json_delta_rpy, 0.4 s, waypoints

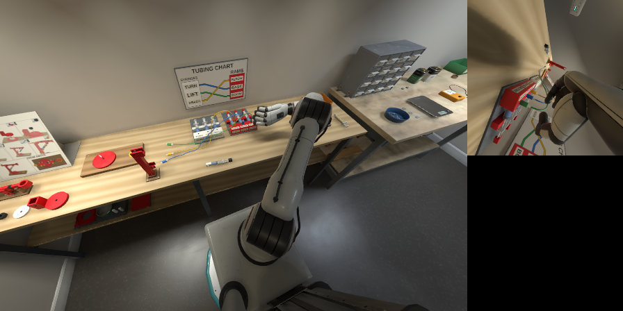R 671 -275 972, 85 46 -27, -49 87 -5, 13, tips 24 43 155, 24 91 157, 8 62 105, -14 57 94, -31 56 85. Base. Camera 10 127 1589, 55 -22 -81, -37 -93 0

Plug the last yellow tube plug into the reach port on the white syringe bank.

{"arm": {"position": {"x": -22.2, "y": 24.5, "z": 33.8}, "rotation": {"roll": -9.2, "pitch": -13.5, "yaw": 2.5}, "thumb": {"thumb_x": 0.1, "thumb_y": -0.1, "thumb_z": -0.1}, "index": {"index_x": -0.3, "index_y": 0.1, "index_z": -0.1}, "middle": {"middle_x": 0.3, "middle_y": -0.4, "middle_z": -0.3}, "little": {"little_x": 0.3, "little_y": 0.0, "little_z": 0.1}}, "base": {"forward": 0.0, "left": -0.1, "turn_left": 0.0}}
